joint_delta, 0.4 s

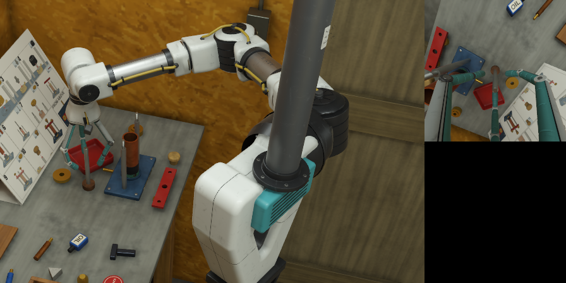R joints 78 33 -93 93 79 -81 33, 610 -127 924, 0 0 -100, 88 48 0, 56, tips 0 -34 199, 30 17 200, -30 17 200. Torso joints 465. Base. Camera -365 636 2078, 45 -60 -66, -76 -65 8

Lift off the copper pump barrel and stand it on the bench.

R525506504515521483505499t500501500i499500500m500500500 T503 B500500500
